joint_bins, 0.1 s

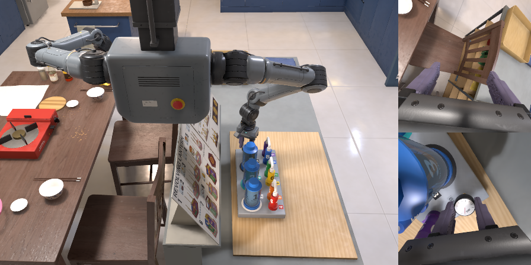R joints 46 69 -99 118 -48 -34 152, 238 -327 96, -1 0 -100, 43 90 0, 39. L joints 76 63 -86 96 -48 -12 -46, 609 327 328, 52 -22 -83, 19 -91 36, 94. Torso joints 606. Base. Camera -1070 -200 1304, 76 6 -65, 6 -100 -2

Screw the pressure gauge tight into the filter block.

128 128 128 128 128 127 129 85 128 128 128 128 128 128 128 255 128 128 128 128
